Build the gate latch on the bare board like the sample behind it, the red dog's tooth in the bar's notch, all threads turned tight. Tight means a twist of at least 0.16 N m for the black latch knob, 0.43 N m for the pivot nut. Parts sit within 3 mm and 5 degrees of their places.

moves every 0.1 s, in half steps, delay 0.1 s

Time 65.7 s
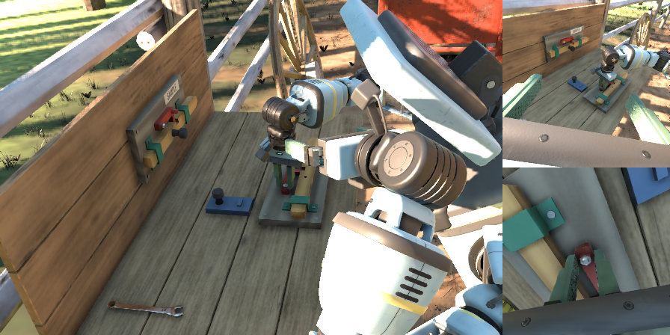C533 R503694525499600500406499535022e569646566 L518595415463528588593512535110e508640328

R500500500500396500500
R500500500500404500500
R500500500500420500478
R500500500500452500500
R500500500500488500500
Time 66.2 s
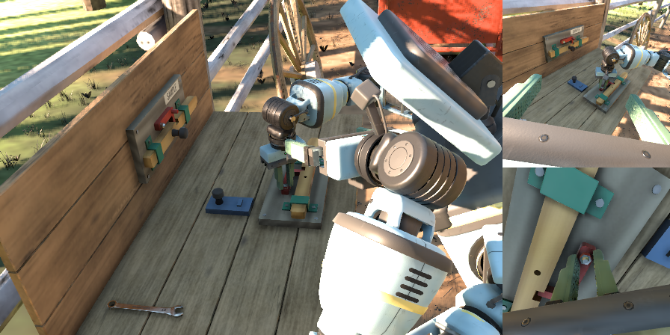C533 R503694525499600500412499453013e569645566 L518595415463528588593512535110e508640328

R500500500500530500500
R500500500500566500500
R500500500500590500500e498496499
R500500500500604500500
R498500499500608500500
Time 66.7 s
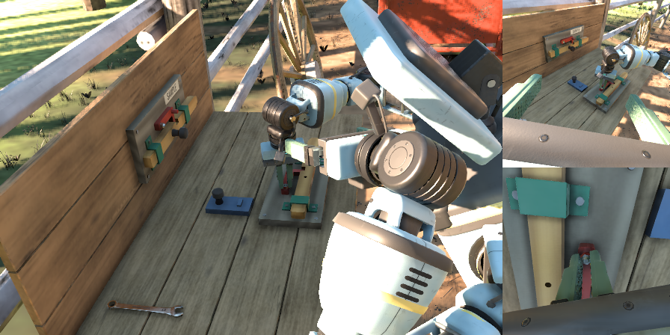C533 R504694525499600501400499501012e569645566 L518595415463528588593512535110e508640328

R498500499500608500500
R498500499500610500500
R498500499500610500500e500498500
R497500500500608500500
R497500500499608502500
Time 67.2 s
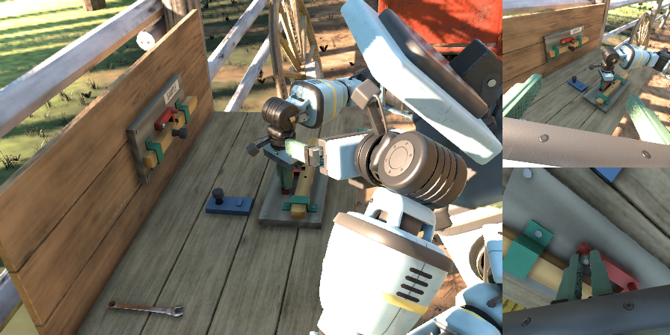C533 R504694525500600500449500586012e569646565 L518595415463528588593512535110e508640328

R497500500502610501500
R497500500502610501500
R497500500500610500500e502500501
R497500500499608502500
R497500500502610501500
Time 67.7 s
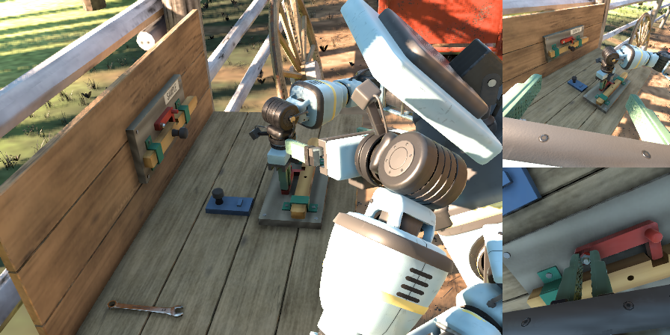C533 R504694525500600500547500588012e569647565 L518595415463528588593512535110e508640328

R497500500502608501500
R499498502500598500500
R499498502500584500500e503498502
R499498502500566500500
R499498502502550501500
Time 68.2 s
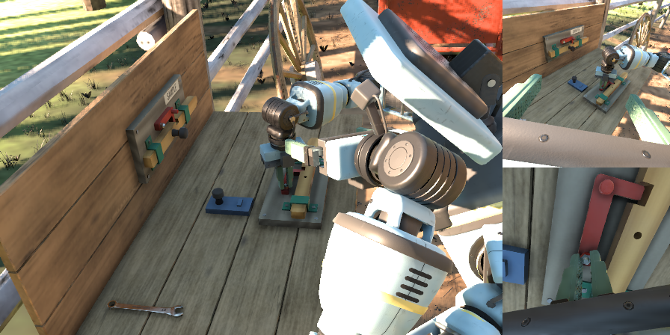C533 R504694525500600500598500518012e569647565 L518595415463528588593512535110e508640328

R499498502502542501500
R499498502500538500500
R499498502500524500500
hold
hold
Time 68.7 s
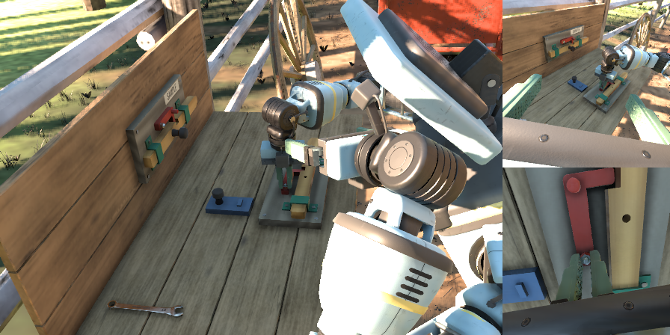C533 R504694525500600500599500487012e569648565 L518595415463528588593512535110e508640328

R499498502500500500514
hold
hold
hold
R500498500502500501529
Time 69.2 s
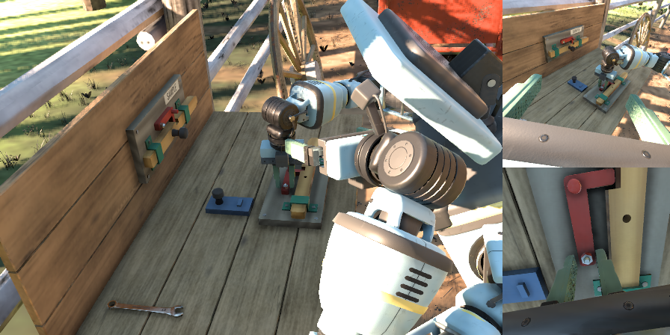C533 R503694525500600500599500487026e569648565 L518595415463528588593512535110e508640328

R497480500
R490460500500494500500
R470448493500474497500
R433452491498456499500
R407466490498444499500e427476450
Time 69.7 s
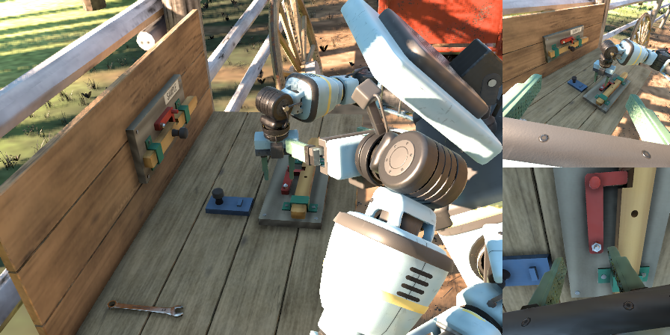C533 R498685525499600500600501499055e566645564 L519595415463528588593512535110e508640328

R395478492500438500500e423476440
R391486491502436501500e421478429
R394494490502436501500
R404502490500442500500
R416510494499450502500
